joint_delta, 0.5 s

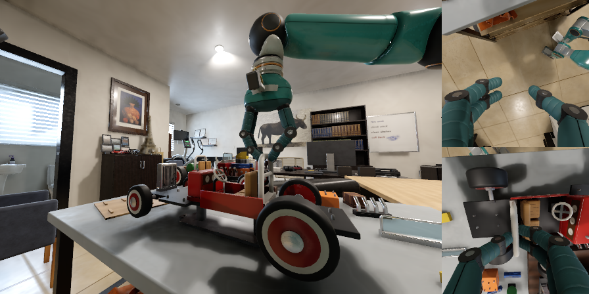R joints 125 71 -69 116 108 -96 25, 447 -146 160, 4 1 -100, 64 77 3, 4, tips 0 -11 145, 12 10 146, -12 11 147. L joints 121 105 -62 118 -63 106 -103, 392 343 216, 0 0 -100, -87 -50 0, 39, tips 0 29 145, 12 -28 147, -12 -28 146. Torso joints 354. Base. Camera 178 -14 154, 99 -16 7, -16 -99 0

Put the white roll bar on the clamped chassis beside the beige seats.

R492500498505493507501505t500497500i500503500m500503500 L500499500500500500500501t500500500i500500500m500500500
